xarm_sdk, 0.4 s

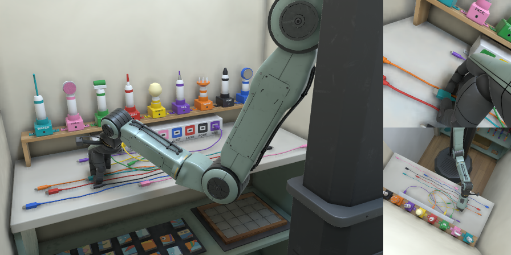R 565 378 -3, -1 19 -98, 100 4 0, 3, tips 23 38 128, 25 69 131, 8 53 84, -13 48 75. Base. Camera -456 454 533, 87 -36 -35, -38 -92 -2
arm.set_servo_cartesian([564.7, 377.6, -3.1, -179.9, -10.8, 92.4])
arm.set_gripper_position(25)
arm.move_thumb(22.7, 38.3, 128.1)
arm.move_index(24.9, 69.1, 130.7)
arm.move_middle(8.4, 52.6, 84.4)
arm.move_ring(-13.3, 48.3, 74.8)
base.move(0.0, 0.0, 0.0)

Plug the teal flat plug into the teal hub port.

arm.set_servo_cartesian([563.2, 378.1, 18.2, -179.7, -10.7, 92.4])
arm.set_gripper_position(0)
arm.move_thumb(24.2, 56.9, 119.5)
arm.move_index(28.2, 49.9, 120.2)
arm.move_middle(8.4, 52.6, 77.6)
arm.move_ring(-13.3, 49.4, 69.8)
base.move(0.1, 0.0, 0.0)
